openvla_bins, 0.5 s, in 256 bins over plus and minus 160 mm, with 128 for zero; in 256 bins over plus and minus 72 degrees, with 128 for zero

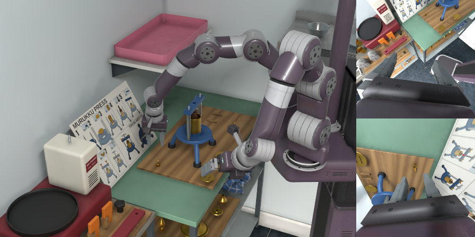R -89 91 2065, 1 76 65, -100 -5 7, 42. L 124 158 1550, -41 36 84, 91 6 41, 94. Base. Camera 1269, 0 -86 -50

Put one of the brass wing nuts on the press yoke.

127 179 158 128 128 127 114 128 128 128 128 128 128 255 128 128 128
